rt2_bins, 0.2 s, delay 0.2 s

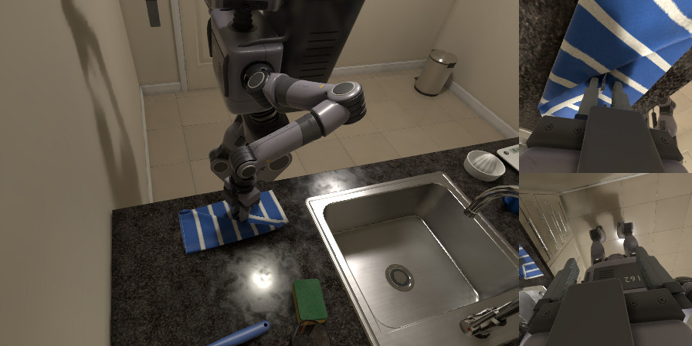R 341 23 1274, 0 0 -100, 0 -100 0, 94. L 196 544 927, 1 0 -100, 44 -90 1, 24. Camera 346 1049 1677, -24 -63 -74, -96 28 7

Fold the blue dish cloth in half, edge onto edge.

0 128 128 128 128 128 128 0 128 128 126 128 128 128 189
